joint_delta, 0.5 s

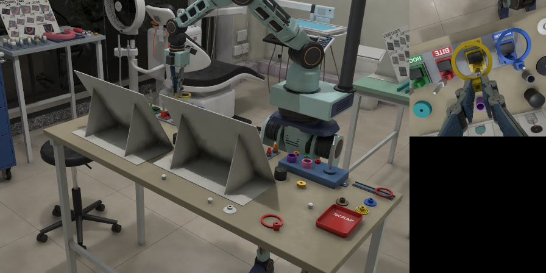R joints 31 44 -45 96 36 56 -88, 270 -464 1016, 0 0 -100, 1 100 0, 14. Torso joints 454. Base. Camera 1665 850 1676, -70 -58 -41, -65 76 3

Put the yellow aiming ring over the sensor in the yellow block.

R513523523507515468486493 B500500500
